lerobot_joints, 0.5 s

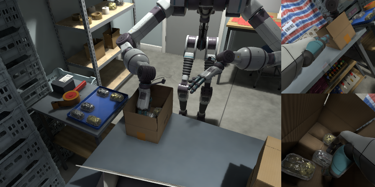R joints 74 42 -55 92 40 -75 47, 801 -244 39, -17 1 -99, 98 -10 -17, 56, tips 21 20 153, 30 96 155, 6 97 155. L joints 56 50 -58 132 12 -55 44, 590 49 100, 32 -15 -94, -78 52 -35, 35, tips 72 -128 92, 38 -177 120, 6 -189 126. Torso joints 450. Base. Camera 1673 34 913, -74 -26 -62, -29 96 -5
{"right_j1.pos": 73.8, "right_j2.pos": 42.0, "right_j3.pos": -55.0, "right_j4.pos": 91.7, "right_j5.pos": 40.2, "right_j6.pos": -74.9, "right_j7.pos": 46.7, "right_grip.pos": 47, "right_thumb_x.pos": 21.1, "right_thumb_y.pos": 20.1, "right_thumb_z.pos": 153.1, "right_index_x.pos": 30.1, "right_index_y.pos": 95.8, "right_index_z.pos": 154.7, "right_middle_x.pos": 5.6, "right_middle_y.pos": 96.6, "right_middle_z.pos": 154.6, "left_j1.pos": 55.7, "left_j2.pos": 49.8, "left_j3.pos": -57.7, "left_j4.pos": 131.9, "left_j5.pos": 12.3, "left_j6.pos": -54.6, "left_j7.pos": 44.0, "left_grip.pos": 29, "left_thumb_x.pos": 72.5, "left_thumb_y.pos": -127.8, "left_thumb_z.pos": 91.8, "left_index_x.pos": 37.6, "left_index_y.pos": -176.7, "left_index_z.pos": 119.9, "left_middle_x.pos": 6.2, "left_middle_y.pos": -189.5, "left_middle_z.pos": 126.0, "t1.pos": 450.1, "forward.pos": 0.0, "left.pos": 0.0, "turn_left.pos": 0.0}

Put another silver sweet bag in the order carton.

{"right_j1.pos": 80.8, "right_j2.pos": 42.9, "right_j3.pos": -52.5, "right_j4.pos": 94.8, "right_j5.pos": 45.7, "right_j6.pos": -83.4, "right_j7.pos": 45.3, "right_grip.pos": 56, "right_thumb_x.pos": 21.2, "right_thumb_y.pos": 14.7, "right_thumb_z.pos": 152.9, "right_index_x.pos": 30.2, "right_index_y.pos": 100.8, "right_index_z.pos": 154.4, "right_middle_x.pos": 5.6, "right_middle_y.pos": 102.0, "right_middle_z.pos": 154.5, "left_j1.pos": 55.7, "left_j2.pos": 49.7, "left_j3.pos": -57.8, "left_j4.pos": 131.9, "left_j5.pos": 12.3, "left_j6.pos": -54.6, "left_j7.pos": 44.0, "left_grip.pos": 29, "left_thumb_x.pos": 72.9, "left_thumb_y.pos": -128.0, "left_thumb_z.pos": 91.5, "left_index_x.pos": 37.7, "left_index_y.pos": -176.8, "left_index_z.pos": 119.8, "left_middle_x.pos": 6.1, "left_middle_y.pos": -189.1, "left_middle_z.pos": 126.3, "t1.pos": 450.4, "forward.pos": 0.0, "left.pos": -0.1, "turn_left.pos": 0.0}
